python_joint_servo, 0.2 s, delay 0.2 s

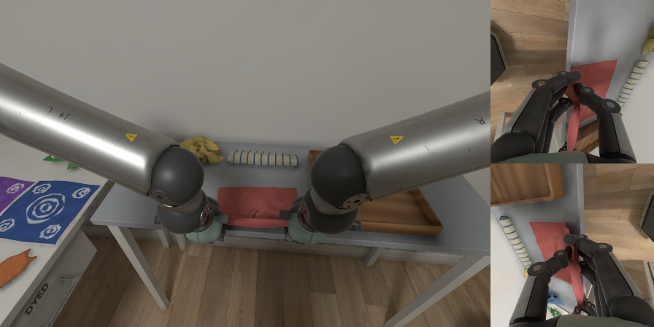R joints 120 22 -118 132 -66 -18 18, 481 -86 72, 48 4 -88, -88 3 -48, 0, tips 0 -5 144, 23 -4 143, 0 10 150, -23 -1 144. L joints 117 27 -118 136 -68 -22 15, 472 113 57, 48 -4 -88, 88 2 48, 0, tips 0 10 145, 23 4 144, 0 -7 149, -23 5 144. Torso joints 616. Base. Camera 138 7 552, 75 7 -65, 9 -100 0
right.servo_j([2.098, 0.381, -2.059, 2.312, -1.151, -0.310, 0.310])
right.gripper.move(0.000)
right.move_thumb(0.000, -0.005, 0.144)
right.move_index(0.023, -0.004, 0.143)
right.move_middle(0.000, 0.010, 0.150)
right.move_ring(-0.023, -0.001, 0.144)
left.servo_j([2.040, 0.476, -2.062, 2.367, -1.182, -0.386, 0.267])
left.gripper.move(0.000)
left.move_thumb(0.000, 0.010, 0.145)
left.move_index(0.023, 0.004, 0.144)
left.move_middle(0.000, -0.007, 0.149)
left.move_ring(-0.023, 0.005, 0.144)
torso.move(0.616)
base.move(0.000, 0.000, 0.000)

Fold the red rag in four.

right.servo_j([2.111, 0.404, -2.039, 2.001, -1.122, 0.078, -0.002])
right.move_thumb(0.000, 0.007, 0.139)
right.move_index(0.023, -0.005, 0.144)
right.move_middle(0.000, -0.008, 0.143)
right.move_ring(-0.023, -0.002, 0.144)
left.servo_j([2.055, 0.496, -2.011, 2.079, -1.167, 0.005, -0.021])
left.move_thumb(0.000, -0.003, 0.139)
left.move_middle(0.000, 0.007, 0.143)
left.move_ring(-0.023, 0.006, 0.144)
torso.move(0.615)
